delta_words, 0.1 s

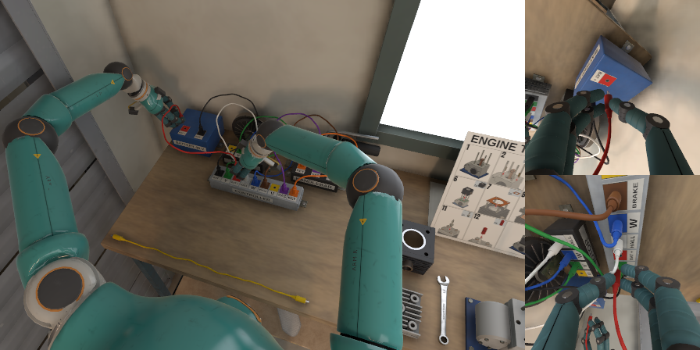R -80 782 646, -39 86 33, -39 17 -90, 5, tips 0 -5 143, 12 20 147, -12 16 147. L -285 747 823, 44 86 28, -26 -18 95, 5, tips 0 4 142, 12 -19 147, -12 -16 147. Base. Camera 1685, -2 79 61, 100 2 0

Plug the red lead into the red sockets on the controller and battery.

R left 1 down 6 tipnear 1 close 5t500508496i500500500m500487495 L left 1 down 5 away 2 tipnear 2 tipright 1 close 5t500493497i500499500m500512495 B500500500
